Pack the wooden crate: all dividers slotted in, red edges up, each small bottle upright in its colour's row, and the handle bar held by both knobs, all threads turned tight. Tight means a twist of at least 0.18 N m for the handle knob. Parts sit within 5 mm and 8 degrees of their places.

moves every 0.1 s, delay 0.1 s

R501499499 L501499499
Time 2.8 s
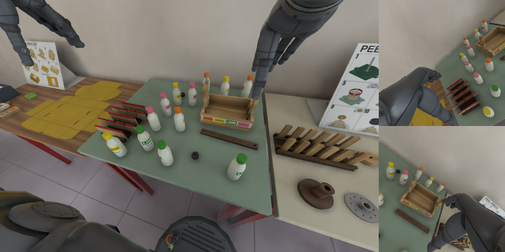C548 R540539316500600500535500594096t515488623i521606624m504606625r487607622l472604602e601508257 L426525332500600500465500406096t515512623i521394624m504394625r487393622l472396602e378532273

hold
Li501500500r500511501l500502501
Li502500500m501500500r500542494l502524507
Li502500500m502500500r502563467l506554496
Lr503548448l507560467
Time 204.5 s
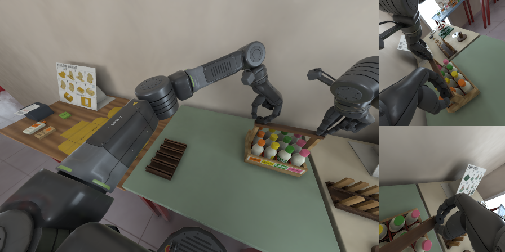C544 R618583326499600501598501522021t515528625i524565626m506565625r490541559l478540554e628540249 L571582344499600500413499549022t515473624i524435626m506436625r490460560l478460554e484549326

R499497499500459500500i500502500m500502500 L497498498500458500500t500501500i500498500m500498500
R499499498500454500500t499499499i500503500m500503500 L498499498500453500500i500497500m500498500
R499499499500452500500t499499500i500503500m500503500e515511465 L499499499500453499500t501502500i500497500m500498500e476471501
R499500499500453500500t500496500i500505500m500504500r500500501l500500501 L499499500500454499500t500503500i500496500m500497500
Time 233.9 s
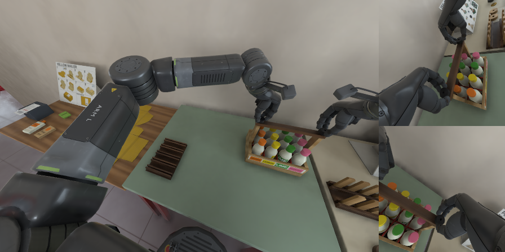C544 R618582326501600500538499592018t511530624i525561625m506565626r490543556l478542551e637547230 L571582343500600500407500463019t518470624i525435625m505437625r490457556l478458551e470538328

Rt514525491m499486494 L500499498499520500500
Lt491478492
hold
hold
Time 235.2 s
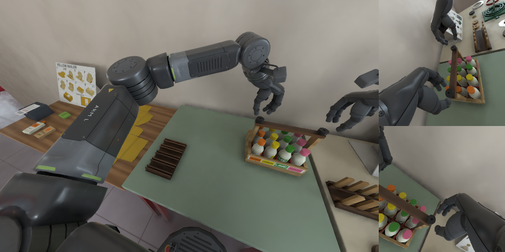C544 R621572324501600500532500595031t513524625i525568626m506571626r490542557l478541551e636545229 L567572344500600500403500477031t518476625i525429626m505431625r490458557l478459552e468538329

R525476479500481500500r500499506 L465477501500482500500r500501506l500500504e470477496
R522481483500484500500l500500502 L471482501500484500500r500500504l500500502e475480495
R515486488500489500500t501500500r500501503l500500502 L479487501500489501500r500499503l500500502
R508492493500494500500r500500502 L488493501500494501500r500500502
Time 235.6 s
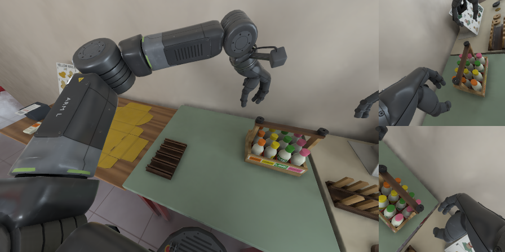C544 R631563317500600501509499600040t514519625i524574626m506575626r490541563l478540557e638545221 L555564345501600500411501454040t516481625i524426626m506426625r490459563l478460556e456529328

Rl501499502 L494497500
Rr500499501 Ll501500501
Rr500499501l500500501 Lr500501501
L499498499
Lr500501501l500501501
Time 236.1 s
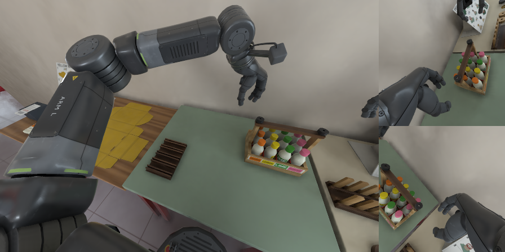C544 R633562316500600501505499600040t515519625i524574626m506575626r490540566l479539559e638545220 L553563345500600500413500451040t516481625i524426626m506426625r490459565l479460558e454527327

R498499500 Lr500500501
R498500500
hold
hold
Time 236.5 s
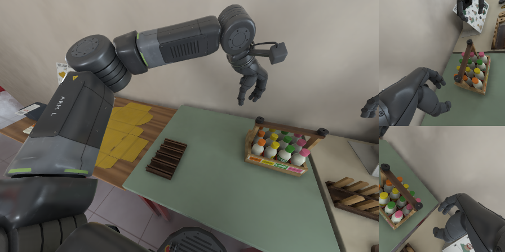C544 R633562316500600501505499600040t515519625i524574626m506575626r490540566l478539559e638545220 L553562345500600500413500451040t516481625i524426626m506426625r490460566l478461559e454527327

hold
hold
hold
hold
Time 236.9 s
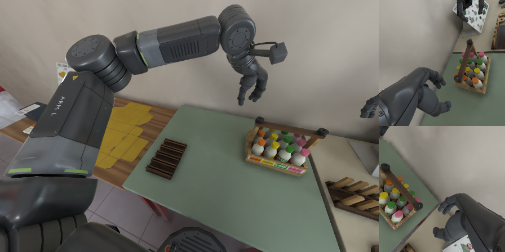C544 R633563316500600501505499600040t515519625i524574626m506575626r490540566l478539559e638545220 L553562345500600500413500452040t516481625i524426626m506426625r490460566l478461559e454527327

hold
hold
hold
hold
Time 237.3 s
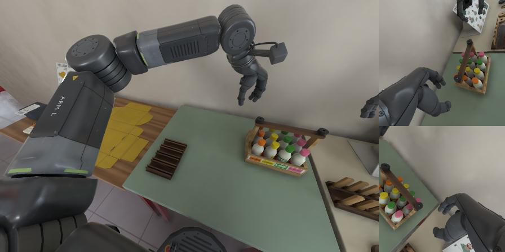C544 R633562316500600501505499600040t515519625i524574626m506575626r490540566l478539559e638545220 L553562345500600500413500452040t516481625i524426626m506426625r490460566l478461559e454527327

done
